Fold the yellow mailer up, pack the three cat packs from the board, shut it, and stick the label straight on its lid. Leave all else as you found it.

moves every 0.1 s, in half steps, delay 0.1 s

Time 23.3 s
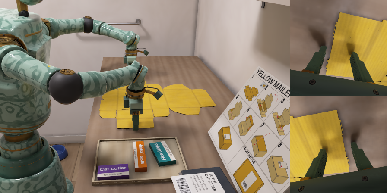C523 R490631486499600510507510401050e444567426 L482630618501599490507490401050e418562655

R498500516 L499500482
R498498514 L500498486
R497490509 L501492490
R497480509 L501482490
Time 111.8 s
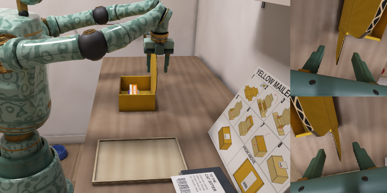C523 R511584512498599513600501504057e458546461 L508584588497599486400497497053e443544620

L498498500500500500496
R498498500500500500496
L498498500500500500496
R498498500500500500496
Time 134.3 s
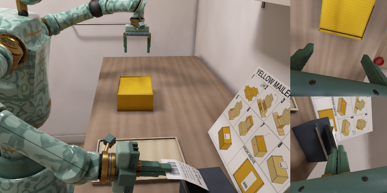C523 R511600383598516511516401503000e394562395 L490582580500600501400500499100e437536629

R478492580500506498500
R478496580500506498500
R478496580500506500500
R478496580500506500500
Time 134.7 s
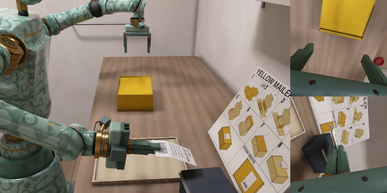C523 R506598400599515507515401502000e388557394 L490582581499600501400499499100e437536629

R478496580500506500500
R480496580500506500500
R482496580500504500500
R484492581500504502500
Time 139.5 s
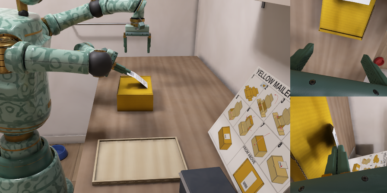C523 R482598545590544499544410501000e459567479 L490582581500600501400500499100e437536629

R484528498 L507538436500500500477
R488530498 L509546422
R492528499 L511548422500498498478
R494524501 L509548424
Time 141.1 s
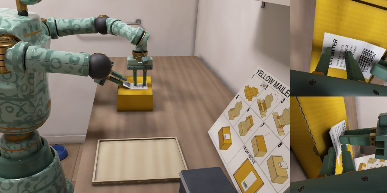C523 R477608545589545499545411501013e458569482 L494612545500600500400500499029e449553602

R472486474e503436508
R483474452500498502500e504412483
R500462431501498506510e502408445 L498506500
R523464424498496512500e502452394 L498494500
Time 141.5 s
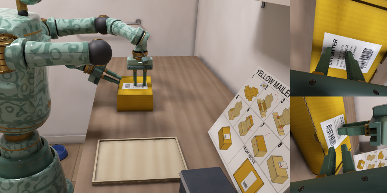C523 R472604539589545500545411501013e459555482 L494612545500600500400500499029e449553602

R542470427496494517512e496498365 L492482499
R556478431499494518500e484516363 L472478500e496474515
R562484438499492518512 L451484499
R564486440497490519500 L447498500
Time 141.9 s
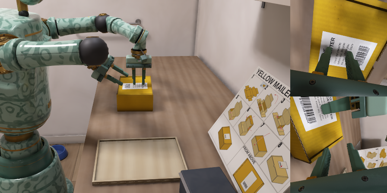C523 R480598523583555503555417504035e457551456 L491610545500600500400500499030e448550603

R564486440497490519513 L456512501
R564486440499490518500 L474522502
R558486445498492516500 L490524499
R535490466499494510500 L498514500
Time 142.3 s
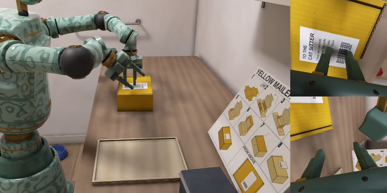C523 R494595510574567509566425510060e449552434 L482612545500600500400500499030e447549608

hold
hold
hold
hold
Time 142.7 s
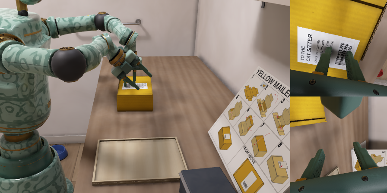C523 R499593506571570511569429512060e446552430 L482613545501600500400501499030e447550608

R500500500
R500502500
R502502500
hold
R500500500
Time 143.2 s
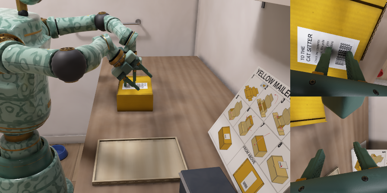C523 R499594506571570510569428512060e446553430 L482613545501600500400501499030e447550608

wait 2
L498486500
L500464502
L503442518
L503432536500500502513
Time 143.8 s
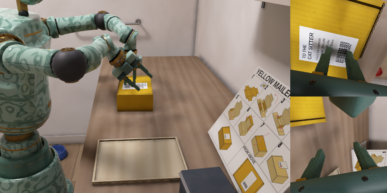C523 R499594506571570510569429512060e446553430 L482609545500600500400500499030e447548608

L505434550
L509442559500500500527
L510452567
L509460573500500500520
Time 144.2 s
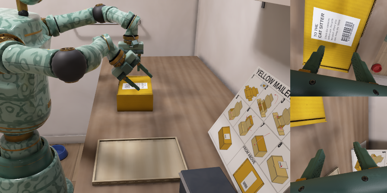C523 R499594506571570511569428512060e446553430 L483597554500600500400500499057e444540616

L509464573
L509464573500500502519
L509462573
L508466568
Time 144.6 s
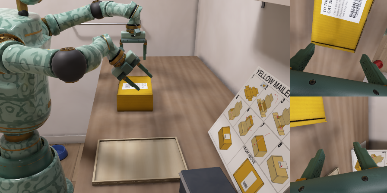C523 R499594506571570511569428512060e446553430 L486587572500600500400500499100e439537626

L504478542
hold
hold
hold
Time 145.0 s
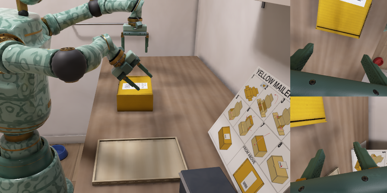C523 R499594506571570511569428512060e446553430 L487582581499600500400499499100e435536631

hold
hold
hold
hold
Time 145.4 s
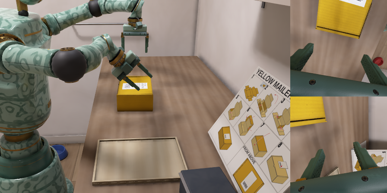C523 R499594506571570510569428512060e446553430 L487582581499600500400499499100e436535631

hold
hold
hold
hold
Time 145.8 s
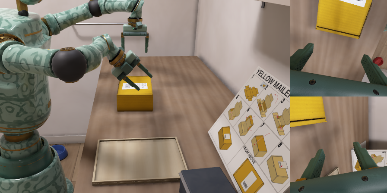C523 R499594506571570511569428512060e446553430 L487582581499600500400499499100e436535631

done
